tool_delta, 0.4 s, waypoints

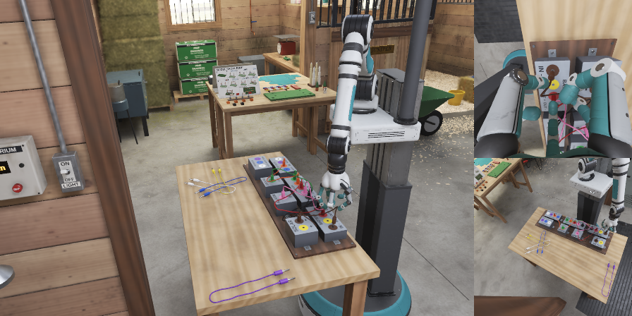R 329 749 1142, 0 100 0, -73 0 69, 41, tips 0 -24 143, 26 -8 108, 18 25 147, -18 25 146, -25 -9 108. Base. Camera 891, -2 42 91, 100 5 0

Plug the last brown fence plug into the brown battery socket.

R500501537499500500504t500494504i500500500m500500500r500500500l500500500
